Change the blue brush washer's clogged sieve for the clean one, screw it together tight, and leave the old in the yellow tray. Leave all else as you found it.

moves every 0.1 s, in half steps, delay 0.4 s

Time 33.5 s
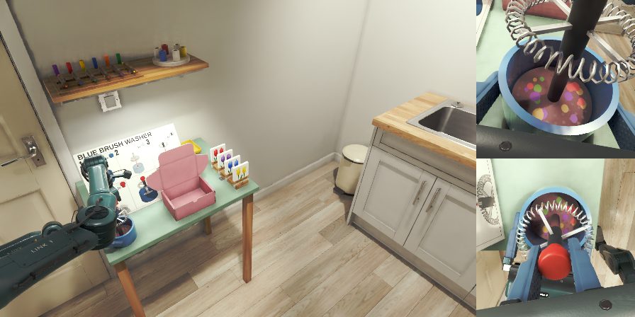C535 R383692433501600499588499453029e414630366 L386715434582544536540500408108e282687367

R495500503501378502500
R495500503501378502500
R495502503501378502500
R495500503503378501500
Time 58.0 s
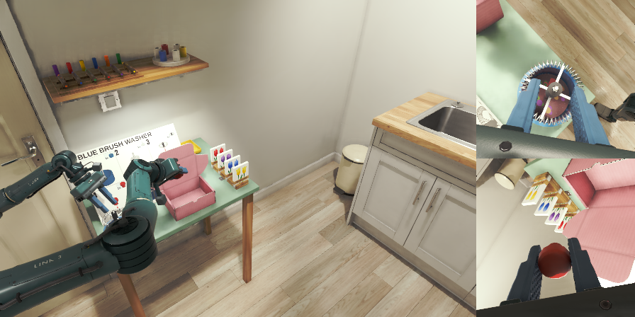C535 R447657447536559572419558493029e448610336 L386688435556581482470500405034e291670416

hold
hold
L500500500500500500474
hold
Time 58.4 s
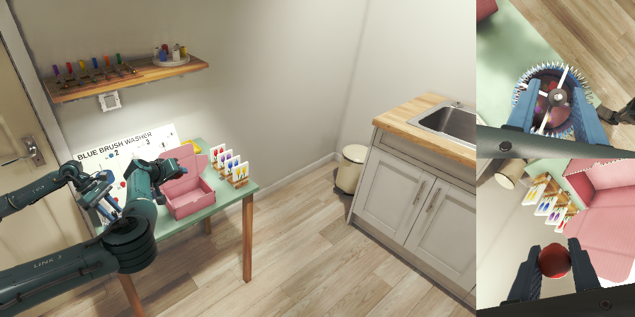C535 R447657447536559572419558493029e448610336 L388694434556581482470500405034e291672414

hold
hold
hold
hold
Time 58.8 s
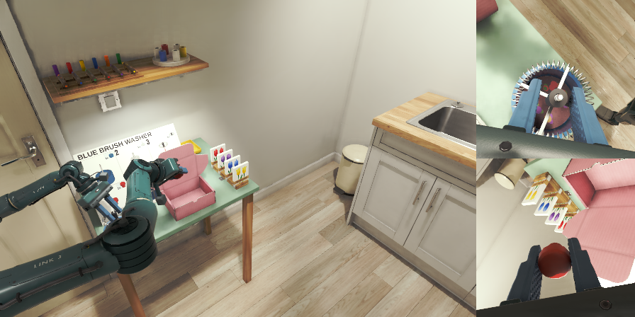C535 R447657447536559572419558493029e448610336 L388694434556581482470500405023e291672414

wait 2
L500476500e507498500
L500452500
L500432500
L501428502
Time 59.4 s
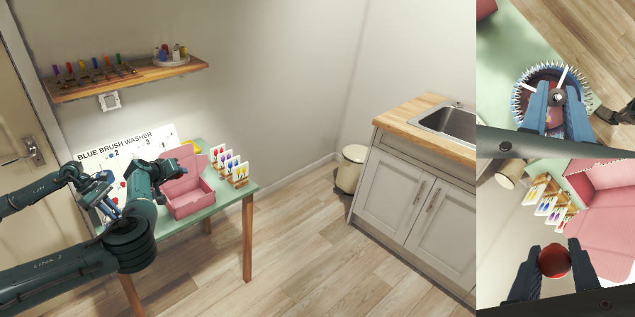C535 R447657447536559572419558493029e448610336 L388694434556581482470500405017e291672414

L508426505500496500500
L520436509500492500500
L553474521500482500500e553486505
L583520535500472500500e569492490
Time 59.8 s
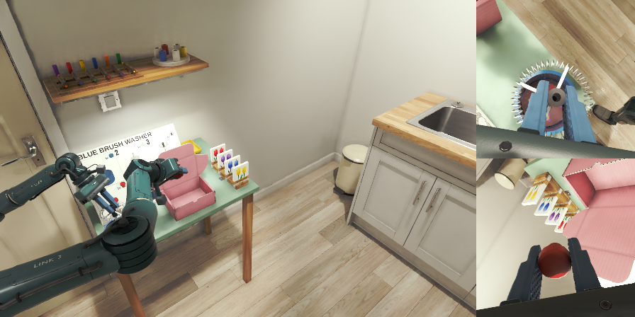C535 R447657447536559572419558493029e448610336 L388682434556581483470500404017e294669417

L594556541500466500500
L584576540500466500500
L570592537502468499500
L557600535503470501500
